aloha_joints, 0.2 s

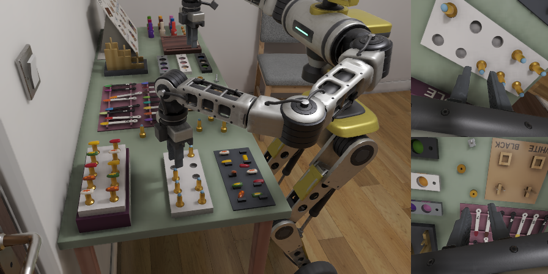R joints 105 79 -93 117 -82 99 -156, 360 -350 182, 1 0 -100, -26 97 0, 27. L joints 78 35 -77 79 79 -94 58, 525 194 79, 0 0 -100, -26 97 0, 27. Torso joints 366. Base. Camera 627 886 636, -21 -79 -57, -97 25 1
[1.364, 0.605, -1.347, 1.382, 1.382, -1.642, 1.013, 0.25, 1.838, 1.376, -1.617, 2.037, -1.433, 1.735, -2.731, 0.25, 0.366, 0.000, 0.000, 0.000]

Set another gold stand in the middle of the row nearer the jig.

[1.367, 0.566, -1.348, 1.466, 1.388, -1.666, 1.132, 0.26, 1.838, 1.376, -1.617, 2.037, -1.433, 1.735, -2.731, 0.25, 0.366, 0.000, 0.000, 0.000]
